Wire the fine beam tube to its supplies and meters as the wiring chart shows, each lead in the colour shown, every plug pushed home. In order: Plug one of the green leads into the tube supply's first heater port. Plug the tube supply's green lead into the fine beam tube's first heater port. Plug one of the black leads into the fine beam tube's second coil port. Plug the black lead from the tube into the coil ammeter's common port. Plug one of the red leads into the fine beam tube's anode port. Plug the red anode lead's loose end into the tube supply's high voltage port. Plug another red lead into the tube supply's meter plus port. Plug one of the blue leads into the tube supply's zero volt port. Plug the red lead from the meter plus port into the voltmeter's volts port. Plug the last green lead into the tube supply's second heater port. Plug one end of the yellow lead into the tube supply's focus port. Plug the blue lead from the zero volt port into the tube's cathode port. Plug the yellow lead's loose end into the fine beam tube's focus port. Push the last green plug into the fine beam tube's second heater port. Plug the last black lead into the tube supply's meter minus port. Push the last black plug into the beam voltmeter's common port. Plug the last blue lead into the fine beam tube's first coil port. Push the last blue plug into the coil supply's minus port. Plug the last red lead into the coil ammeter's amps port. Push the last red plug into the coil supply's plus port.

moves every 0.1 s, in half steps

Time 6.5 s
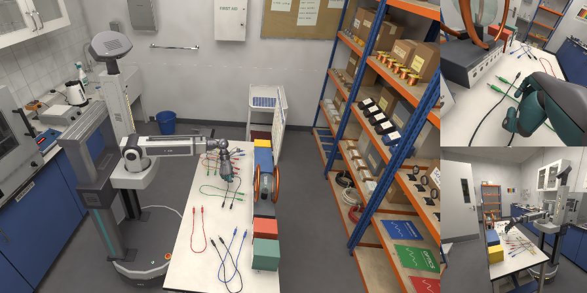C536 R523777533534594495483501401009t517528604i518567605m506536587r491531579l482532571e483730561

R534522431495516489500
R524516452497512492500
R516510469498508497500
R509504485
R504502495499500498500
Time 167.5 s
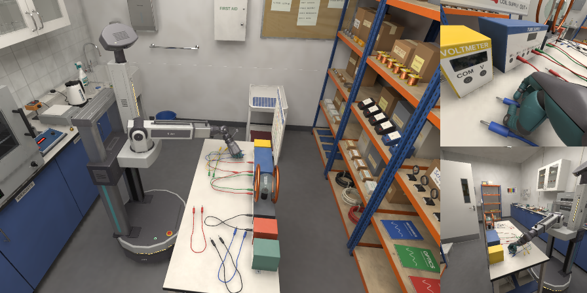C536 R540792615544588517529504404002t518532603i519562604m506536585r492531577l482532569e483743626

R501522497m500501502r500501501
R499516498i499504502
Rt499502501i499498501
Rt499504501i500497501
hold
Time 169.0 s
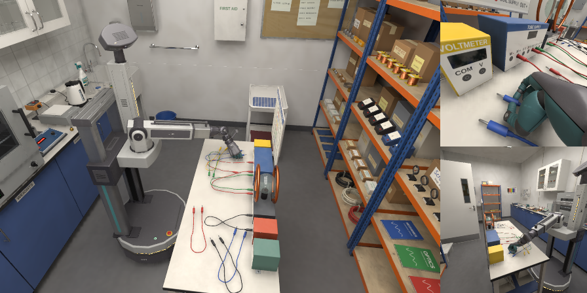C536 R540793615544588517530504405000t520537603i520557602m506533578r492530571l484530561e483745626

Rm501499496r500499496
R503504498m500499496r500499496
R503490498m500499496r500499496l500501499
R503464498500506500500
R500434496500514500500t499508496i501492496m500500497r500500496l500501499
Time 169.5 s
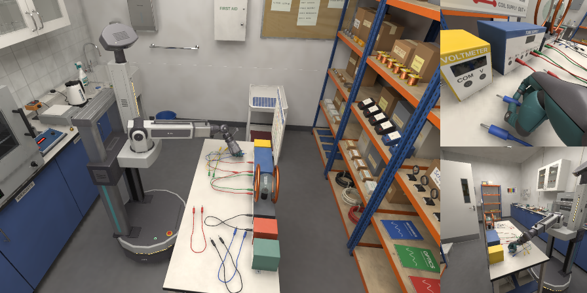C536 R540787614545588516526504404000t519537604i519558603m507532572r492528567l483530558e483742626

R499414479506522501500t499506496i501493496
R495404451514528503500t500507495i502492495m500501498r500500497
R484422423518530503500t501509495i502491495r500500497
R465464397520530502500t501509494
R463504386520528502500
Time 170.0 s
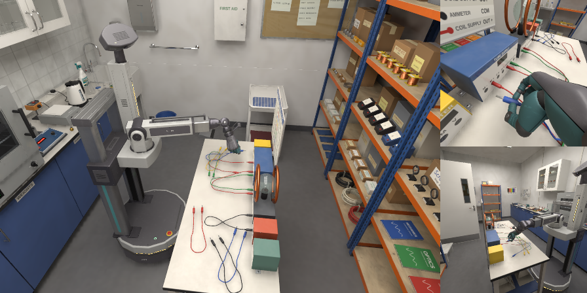C536 R536769599547587516503516401000t518537604i520558603m507533570r492528564l483531557e484723615

R476530387522524500500
R500546410519516500500
R523556443513508499500
R534552471507504500500
R530534488
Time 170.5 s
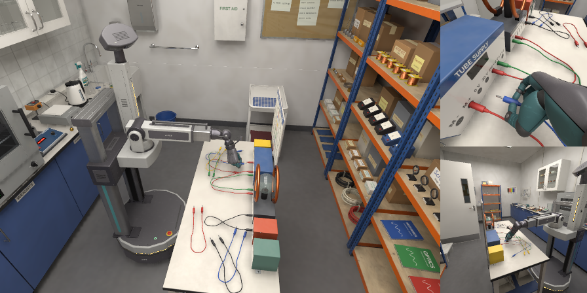C536 R537782579549584523490531406000t519537604i520558603m507533570r492528564l483531557e487730595

R521516496
R511506498t501508495i501492495l501500500
Rt501504497i500495497m500500499
Ri500496498m500500499l501500501
Rm500500501r500501499
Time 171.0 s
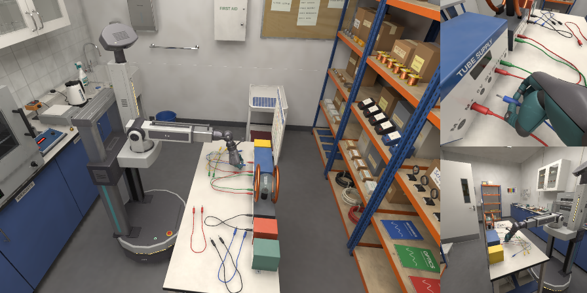C536 R539783579549584522490531405000t519537604i519558603m507533570r492528564l483531556e490732595

Rt500503497
hold
hold
R513502499500498496500
R525502498498496494500
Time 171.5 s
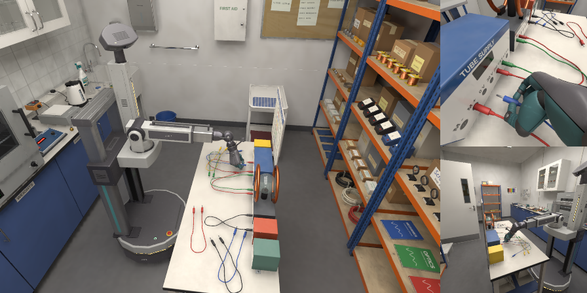C536 R541783579551583523492531405000t519537604i519558604m507533571r492529564l483531557e490733595

R529502498498494494500
R527502497501494494500
R522502498
R519500497499500498500
R515500498499500498500
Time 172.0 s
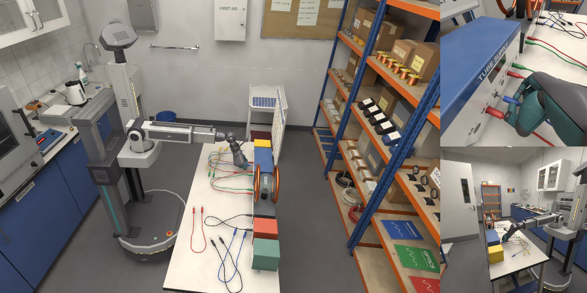C536 R548784578553582524496531405000t519537604i519558604m507533571r492529564l483531557e494734594

R511500498
hold
hold
hold
R503500498t500506497i501492496m500500502r499500500l500500503
R508500497t501510494i503489493m500500501
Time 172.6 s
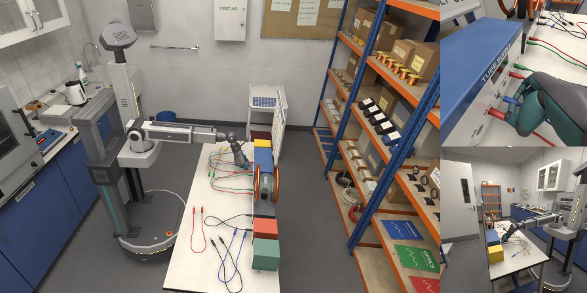C536 R549784578553581524496531405000t519536604i519558603m507532572r492529565l483531557e496734594

R512500497t501511494i503488493r499500499l501500501
R515502498t502513493i503487492m500500499r500500498l501500500
R519502497t502516491i503485490
R522502498t502518488i504484488m500500499
R522502498t503521486i504482487m500500499r500500498
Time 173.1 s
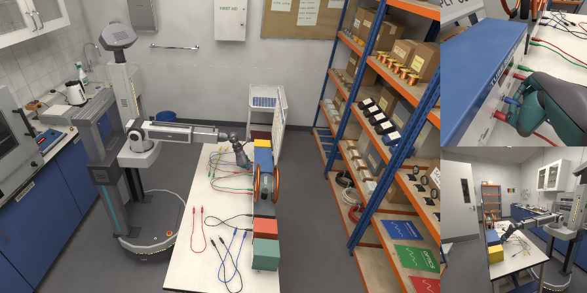C536 R552784578553581524496531405000t517537604i519556602m507532571r492529565l483531557e499734594

R524504497t505523483i505481485
Rt506525481i505480483
Rt504524481
hold
hold
R504506500t502513492i502488493r500500499
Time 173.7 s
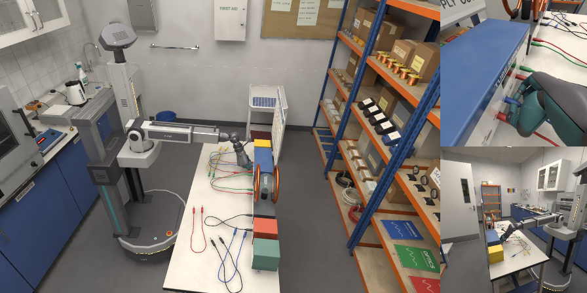C536 R553783578553581524496531405000t517537604i519556602m507532570r492529565l483531557e501734594

R500506500t500499500i500499500r500500501
R497506499i500501500r499500500
R497502499t500499500r500500499
R493484500497500502500t499499499i499501500r500500499
R485468502490500504500t499499499i499501500
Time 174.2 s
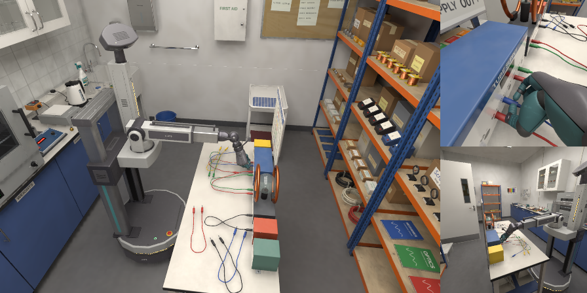C536 R552782578553582523496530405000t517536605i519558603m507532570r492529565l483531557e499733594

R473464503474498507500t500495500i499505501m500500502r500500501l500500501
R466468503459498510500t501492500i499509502m500500506r499501505l499501505
R473478503462500507500t501494500i499508502m499502511r499501506l500499507
R483486504474500504500m499502507l500501509
R493494500488500503500m499503509r500501503l500501504
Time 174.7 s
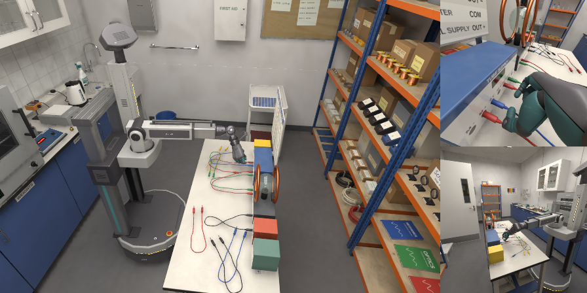C536 R545775578547588500496502400007t517528604i518567605m506534579r492530571l482530563e494730604

Rm500502507r500501503l500501503
Rm500501505r500501503l500501502
Rm500501503r500501503l500501502
R499502498r500501503l500501502
R483506492498504501500l500501502
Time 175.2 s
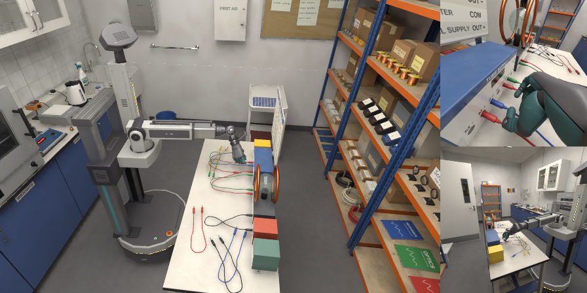C536 R544775578547588498496501400009t518528604i518567605m506536586r492531576l482532567e494730605

R463510483499508503500m500501501r500500502l500500504
R440514472500512504500l500500503
R421518465502514506500
R421520465503514508500
R433518469500514507500
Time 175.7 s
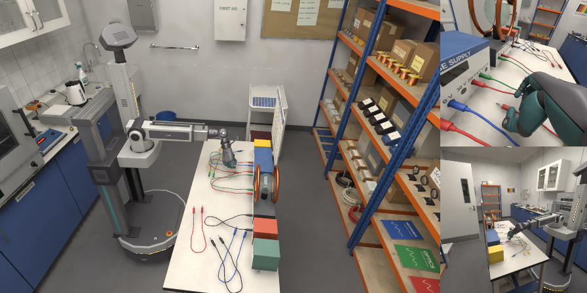C536 R527779570543590494485501401009t518528604i518567605m506536587r492531578l482532570e482733601

R452514476499512506500
R470508486500506504500
R487504494
R498502497501502502500
hold
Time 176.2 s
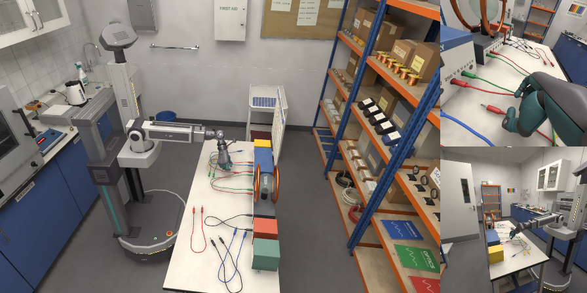C536 R519781567540591492479500402009t518528604i518567605m506536587r492531578l482532570e477734599

hold
hold
R514510500501498497500
R528524499502496492500t500504499i500497499m500500499r500500498l501500500
R537534498504494491500t500501500i500499500m500500501r499500500l500500501
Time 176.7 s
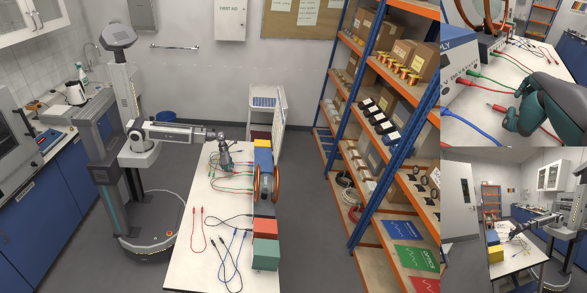C536 R522783567543590493481501402008t518529604i518567605m506536587r492531578l482532570e479736598

R538538500502494492500t500502499i500498499m500499500r500500499
R526536500501496494500t500506498i501494498m500499497r500499497l501500498
R512534500t500499500i500499500m500501500r500500499l500501500
R502528499t500503500i500496499m500500499r500500498l501500499
R500522500t500498502i499503502m500501502r500500501l500501502
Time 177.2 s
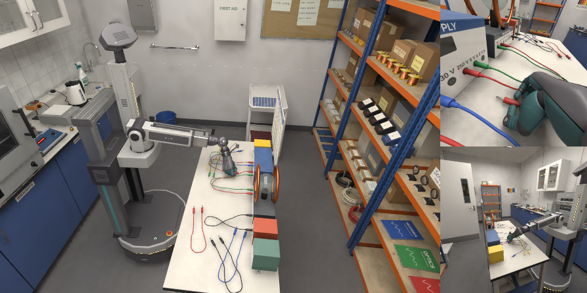C536 R528792567547588495484503401002t518532603i519561602m506536586r491531577l482532569e482744598

R500516500502500499500t500499501r500500501
Rt499501501i500500502
Rt499503502i500498502
hold
Rt498504502i500498502
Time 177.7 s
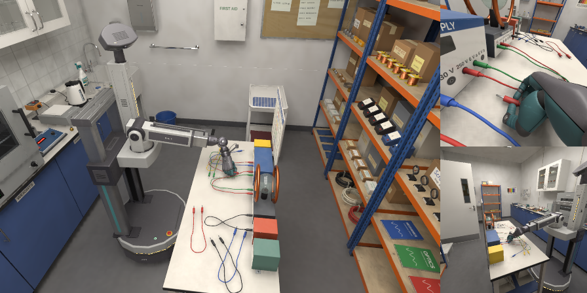C536 R528792567547588496484504401000t520534603i519559602m506536587r491531578l482533570e482744597

Rt498501500i499500501
Rt498506498i500496499m500499497r500499497l501499498
Rt499510496i501492497m500498496r500499496l501499496
Rt500511496i502491496m500498496r500499496l502499496
Rm500498496r500499496l502500496
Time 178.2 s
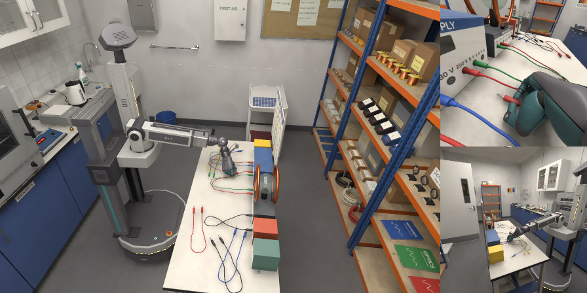C536 R527793567547588496484504401000t520536602i520557602m506535583r491530575l483531566e482744597

Rt499511496m500498496r500499496l502500496
Ri501491496m500499496r500499496l501499496
Rm500499496r500499496l501499496
Rt499511495i500490495m500499496r500499496l500499496
Rm500499496r500499496
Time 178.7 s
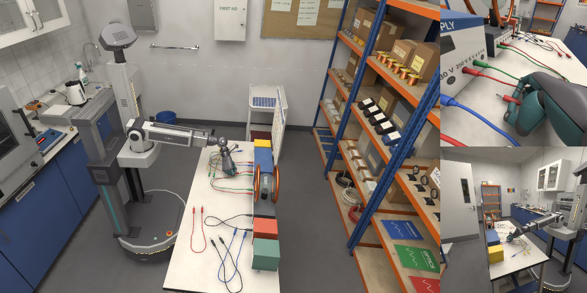C536 R527793567547588496484504401000t520537603i521558603m507533577r492529570l484530560e481744597

Rm500499496r500499496l500500497
Rm500499496r500499496
hold
R503510498t499510495m500500497r500500497l500501499
R503502498
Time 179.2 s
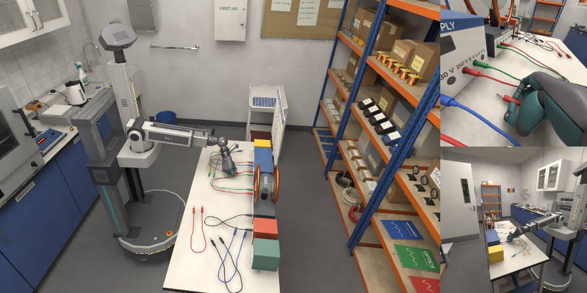C536 R528792567547588496484504401000t520537603i520558603m507532572r492528566l483531557e481744597

R499488498
R484470501m500501499r500501497
R474444507500498500500t499508496i500493497m500501499
R483416518t500504497i500495498
R499400532498498501500t500505497
